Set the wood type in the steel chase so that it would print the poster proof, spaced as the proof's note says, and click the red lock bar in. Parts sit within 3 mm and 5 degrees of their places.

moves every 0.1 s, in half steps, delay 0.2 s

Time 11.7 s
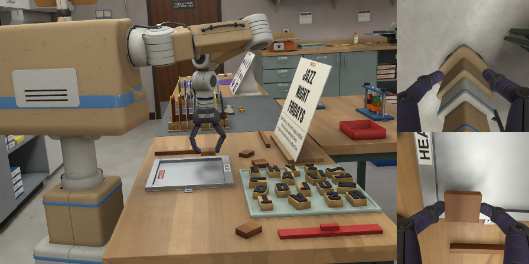C514 R503603593500600500400500501045t500468646i500530646e542508568 L350588642499600500585500552056t500537646i500464647e304494636

R498524497
R498542497500498500500
R500536500
R499518503
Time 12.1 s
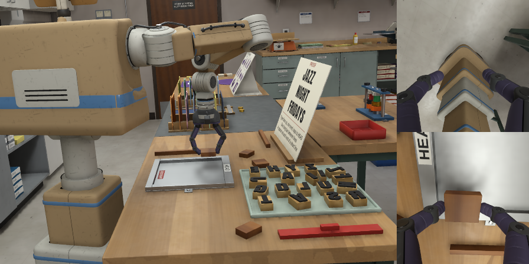C514 R503607593500600499400500501045t500468646i500530646e542511570 L350588642499600500585500552056t500537646i500464647e304494636

R499508503
R498504501
hold
R499498498
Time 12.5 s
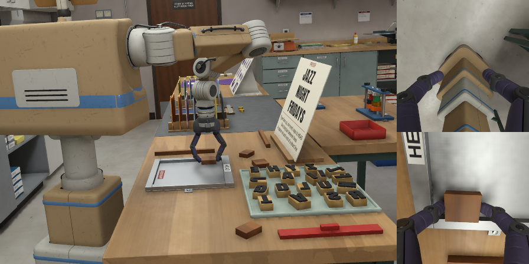C514 R503612593500600499400500500045t500468646i500530646e541512571 L350588642499600500585500552056t500537646i500464647e304494636

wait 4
R498498501
hold
hold
Rt500508499i500487498
Rt500503500i500496500
Rt500499500i500501500
Rt500497500i500503500
Rt500497500i500503500
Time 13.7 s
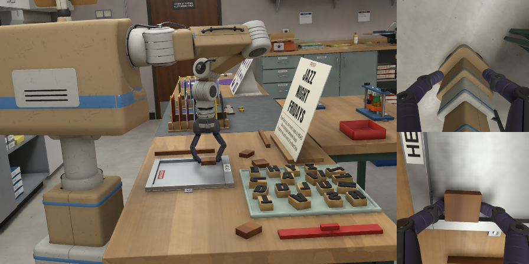C514 R503612594500600499400500500047t500467646i500531646e541513571 L350588642499600500585500552056t500537646i500464647e304494636

hold
Ri500502500
Ri500502500
R499494498i500502500
R499474498t500499500
R502452496500498500500
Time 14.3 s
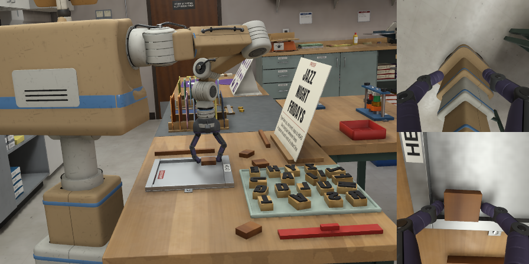C514 R503612594500600499400500500053t500464646i500534646e541513571 L350588642499600500585500552056t500537646i500464647e303494636

R520452486500488500500
R542460476500476500500
R567474464500462500500
R589484453499450498500
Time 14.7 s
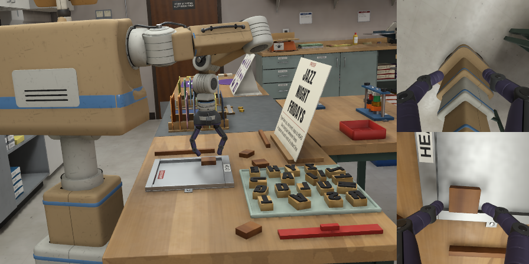C514 R506604592500600500400500494055t500464646i500535646e544508562 L350588642499600500585500552056t500537646i500464647e303494636

R602488447499444498500
R605490445499440498500
R607492441501438497500
R607494441501438497500
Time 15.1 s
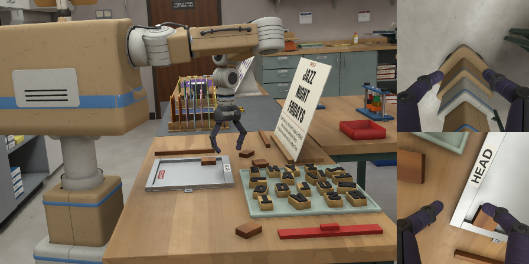C514 R526600583499600500410499457055t500463646i500535646e547512536 L350588642499600500585500552056t500537646i500464647e303494636

R610494442499436498500
R609496443499438498500e489498459 Le503502501
R609498443501438497500e492482474 Le500502500
R610498442499436496500e497478485
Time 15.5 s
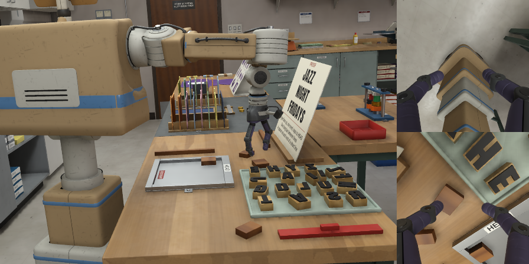C514 R547600572499600500434499425055t500463646i500535646e545517522 L350588642499600500585500552056t500537646i500464647e303494636

R600498448499442496500e499482503
R590500455499448496500e505490514
R568502465501460497500e505498518
R546500478501474497500e504502517
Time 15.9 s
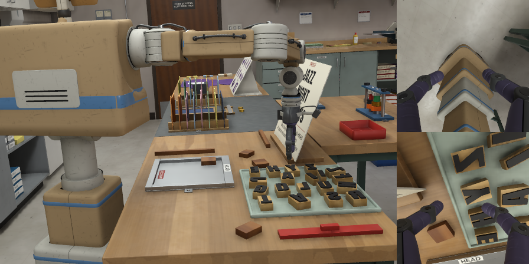C514 R572600559499600500478500403055t500463646i500535646e544512519 L350588642499600500585500552056t500537646i500464647e303494636

R524498489499486496500e502502511
Re501500504
hold
R497498499500500500500
